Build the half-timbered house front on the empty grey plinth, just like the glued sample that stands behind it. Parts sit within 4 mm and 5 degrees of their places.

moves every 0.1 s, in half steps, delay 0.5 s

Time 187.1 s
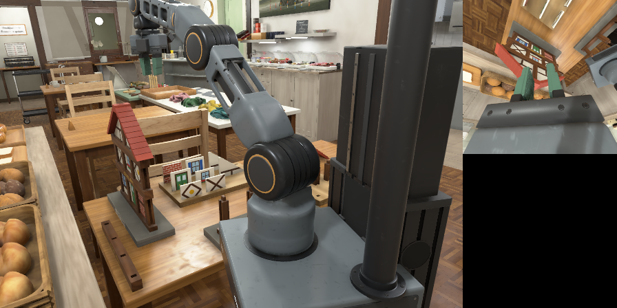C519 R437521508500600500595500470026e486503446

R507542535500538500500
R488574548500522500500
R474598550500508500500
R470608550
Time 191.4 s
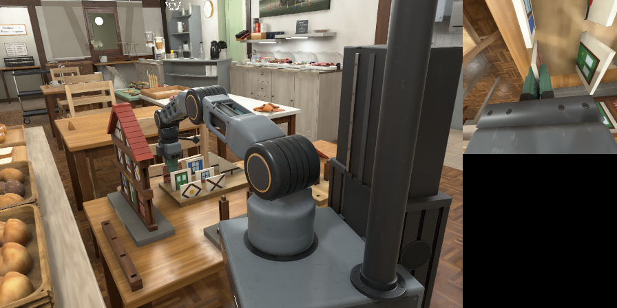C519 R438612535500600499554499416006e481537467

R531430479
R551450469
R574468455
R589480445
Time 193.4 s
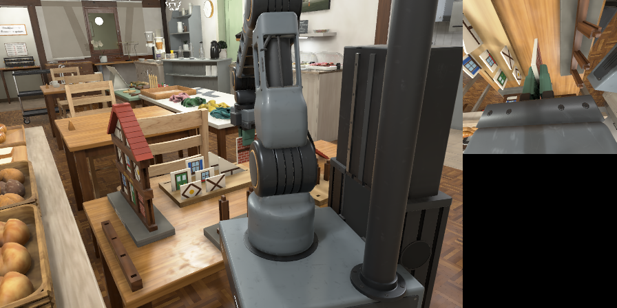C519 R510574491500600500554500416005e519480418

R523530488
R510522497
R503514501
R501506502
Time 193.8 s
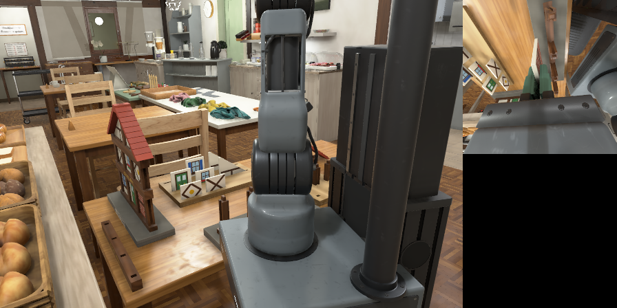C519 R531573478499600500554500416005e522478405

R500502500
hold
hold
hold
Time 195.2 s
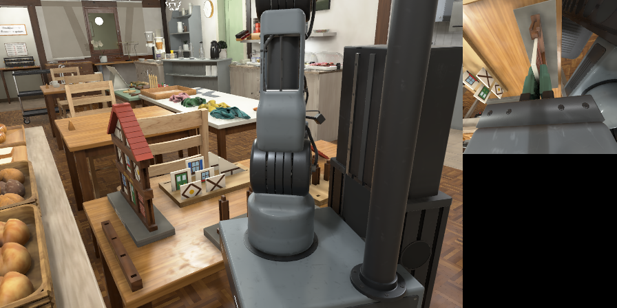C519 R537581474500600500554500416005e523479408

R498504501
hold
R500500500
hold
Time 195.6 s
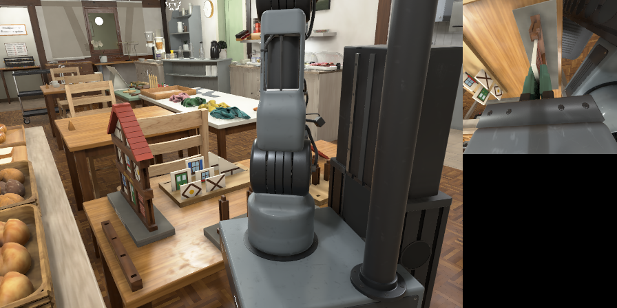C519 R537583474500600500554500416005e523479410

R500504500
R500518500
R500536500
R500548500
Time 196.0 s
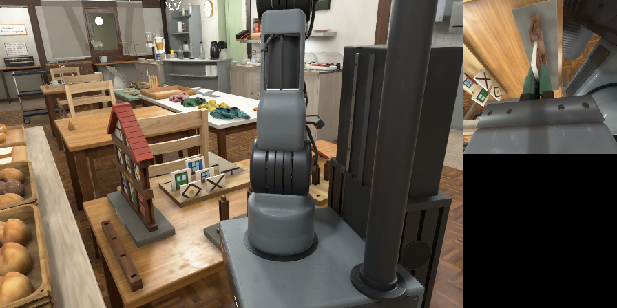C519 R537584474500600500554500416005e523479411

R500552500
R500552500
R500548500
R499538498
R499526498
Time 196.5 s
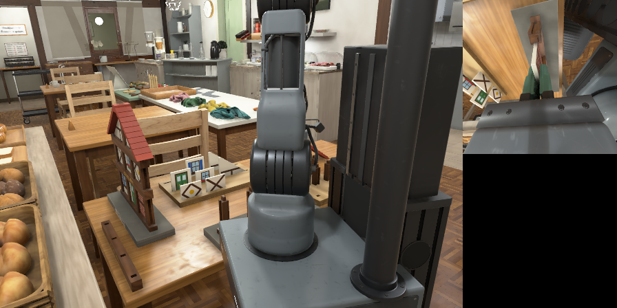C519 R537588474500600500554500416005e524479414

R500516500
R500510500500498500517
hold
R500502500500500500500
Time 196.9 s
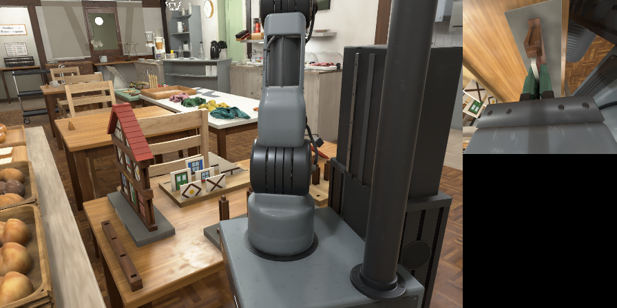C519 R537600474500600499554499416005e526482424

hold
hold
R500498500
hold
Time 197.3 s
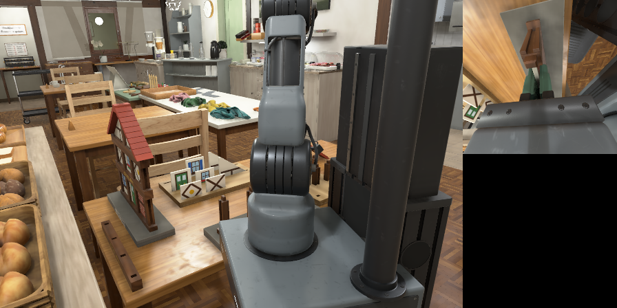C519 R537604474500600500554500416005e527483428

hold
hold
R500482500
R500462500
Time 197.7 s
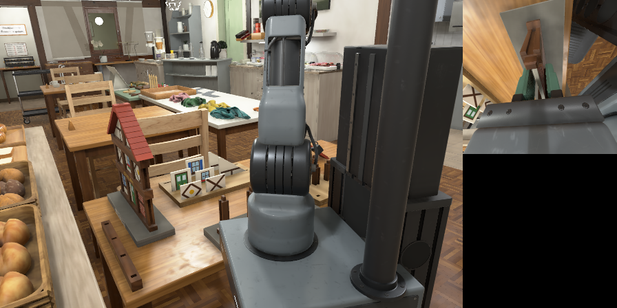C519 R537604474500600499554500416022e527483428

R498440501
R492428502
R478434509499500503500
R462450519497500503504
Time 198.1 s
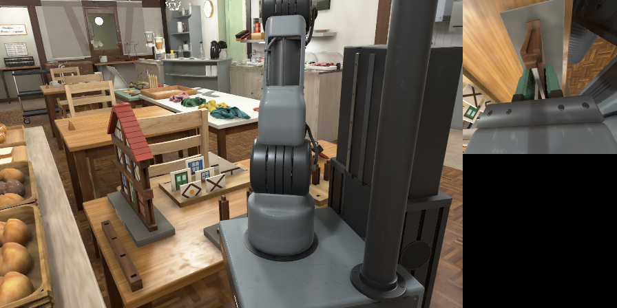C519 R537604474500600499554499416022e527483428

R440474530497500503500
R421494541496500506500
R406508548496500508500
R395514551494500508500
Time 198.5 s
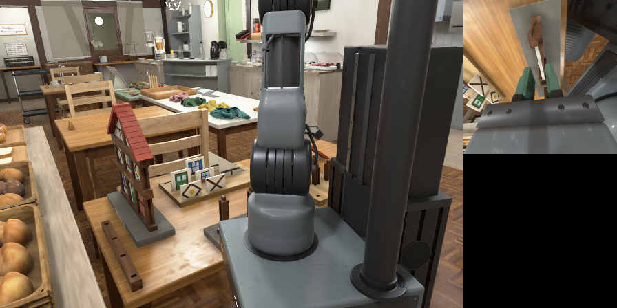C519 R536590474500600500554500416022e525480417

R391514553495500510500
R392514554497500509500
R392516554497500509500
R391516553495500510500
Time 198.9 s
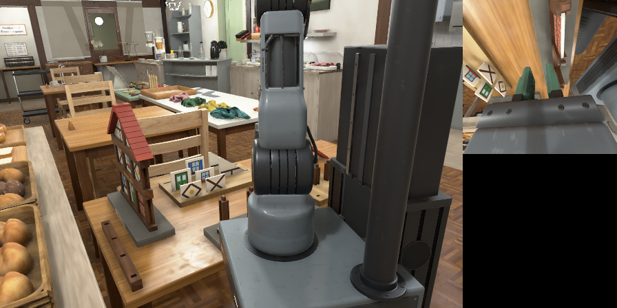C519 R522586481497600497554499416026e522480417

R389514553495502510500
R390514555496502508500
R390516555496500508500
R390516555495500510500
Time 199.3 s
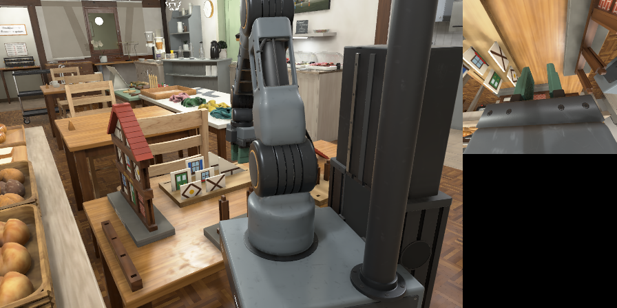C519 R499589493492599493554499416026e517484430

R393518552495500510500
R399520550497500509500
R418526539498500507500
R442534529499500504500
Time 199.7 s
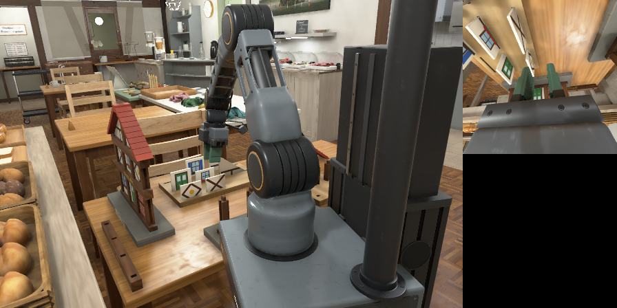C519 R476592504486599490554499416026e508491442

R470530516499502504500
R487522506
R499514503
R501508502
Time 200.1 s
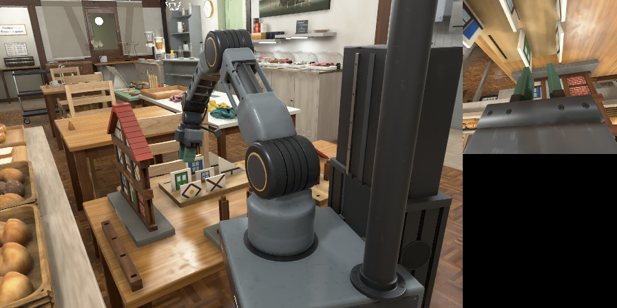C519 R453596514481597486554499416026e497503454

hold
hold
hold
R500520500
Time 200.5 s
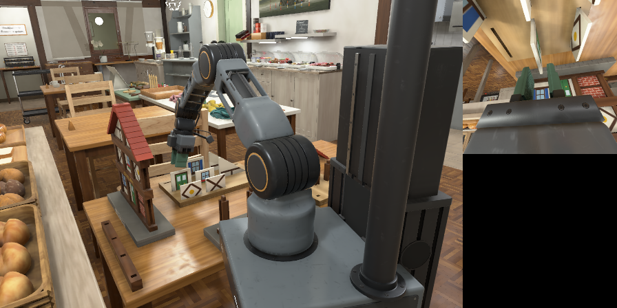C519 R448601517479597485553499415026e493511458

R500540500
R500546500
R500536500500498500474
R500524500
R500516500
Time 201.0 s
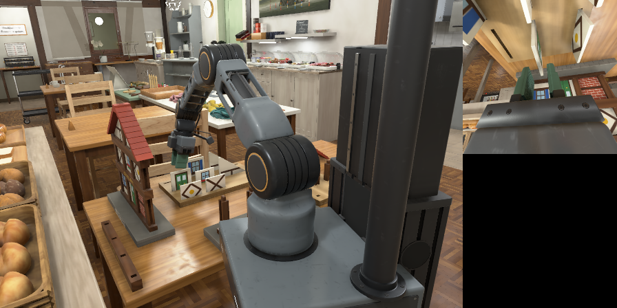C519 R448602517478597486553499415026e492511459

hold
hold
hold
hold
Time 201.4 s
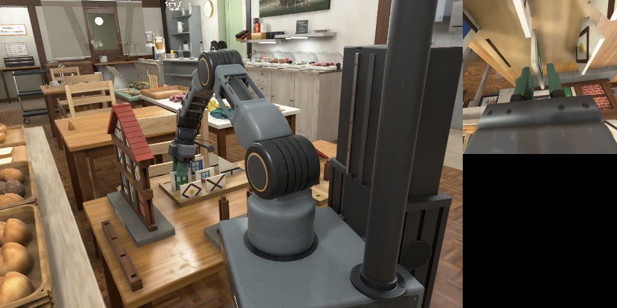C519 R448610517479597485554499416026e491515461

hold
hold
R500480500
R500458500
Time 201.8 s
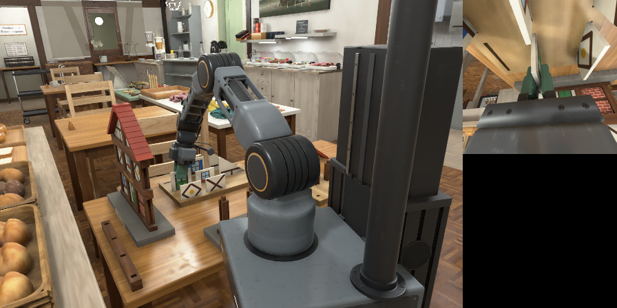C519 R448612517479597485554499416006e491516462

R504432499
R506416494
R520416483
R536430469
R558450453
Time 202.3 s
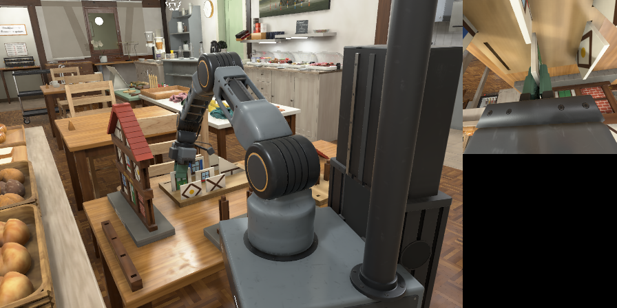C519 R448611517479597485554499416005e491515461

R577464439
R591470426
R596470420
R598472420
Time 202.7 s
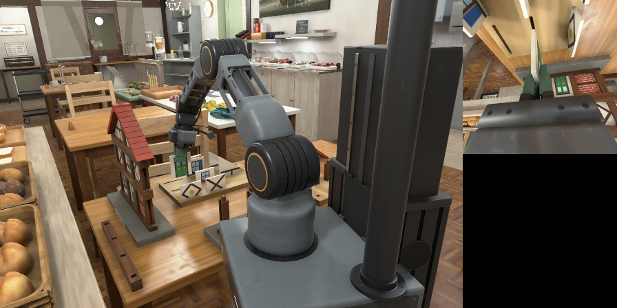C519 R450594516479597486554500416005e495506456

R600472419
R598474420
R598472420
R598472420499500498500
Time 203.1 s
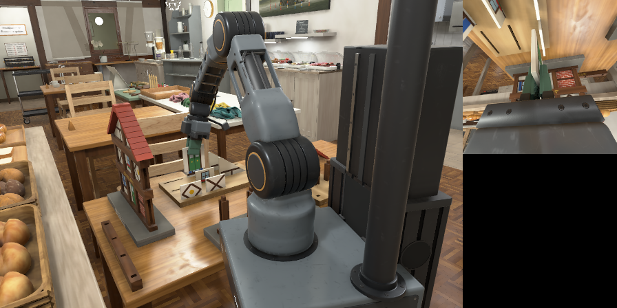C519 R465585504478597486554500416005e504493443

R596474420
R595478423
R584486430
R565506447
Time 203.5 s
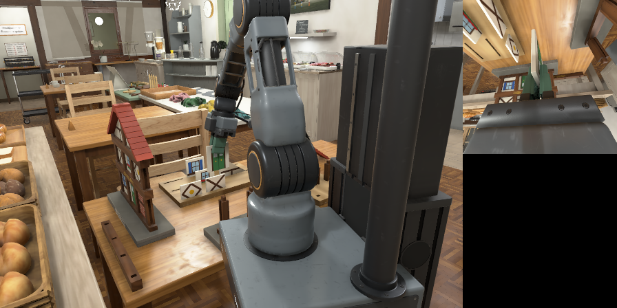C519 R486579487478597486554500416005e515482425

R543526465
R524532484
R509524495
R504514499
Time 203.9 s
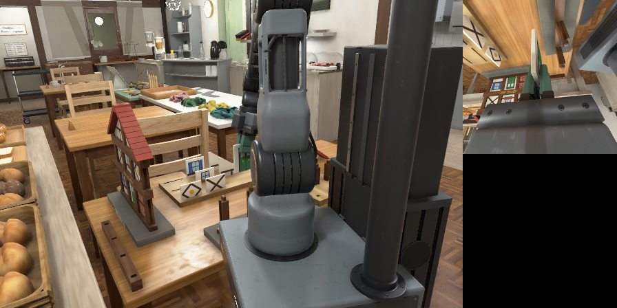C519 R507573470478597487554500416005e521478405

R502508499
R500504500
hold
hold
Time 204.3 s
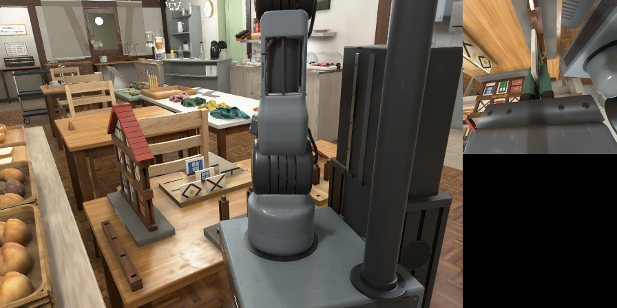C519 R517577461478597486554500416005e521478400

hold
R500502500
R500506500
R497508499
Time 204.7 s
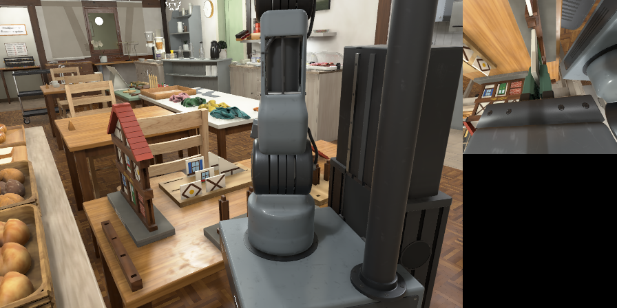C519 R517579461479597486554499416005e521478401

R498510501
R500510500
R500510500
R500508500
R500508500
